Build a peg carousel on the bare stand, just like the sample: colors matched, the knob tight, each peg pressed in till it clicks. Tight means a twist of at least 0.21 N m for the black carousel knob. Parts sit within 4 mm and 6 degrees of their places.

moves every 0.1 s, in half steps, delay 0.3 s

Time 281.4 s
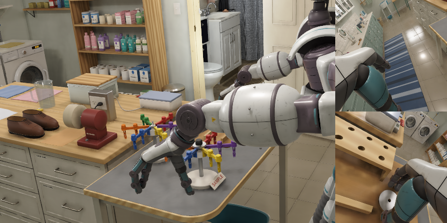C521 R566734847500600496425503567064t521516653i533600655m509600655e677641775 L476657514500600500594500465119t521514652i530370654m506370654e599588450

Rt500511500i500489500m500489500
Rt500499500m500499500
Rt500500499i500500499m500500499
Rt500500499m500501499
Rt500508499i500497499m500494499
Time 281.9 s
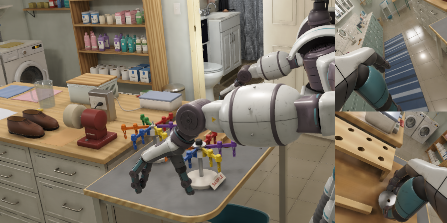C521 R565733847500600496425503567036t522529654i533585655m509586655e677641775 L476657514500600500594500465119t521514652i530370654m506370654e599588450

hold
Rt500506500
Rt500506499
Rt500507499i500498500m500495499
hold
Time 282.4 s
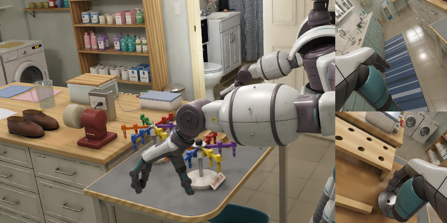C521 R566733847500600495425503567034t522529653i534582654m509586655e677641775 L476657514500600500594500465119t521514652i530370654m506370654e599588450

Rt501509498i500497499m500494498
hold
Rt501511498m500493498
hold
hold
Rt501514497i499497500m500492497
hold
Rt501515496i499496499m500491497
Rt501516496
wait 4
R500500500
R500496500
R500490500t501513497i499497499m499492497
R500486500t501510498i500498500m499493498
R500484500
R501486498
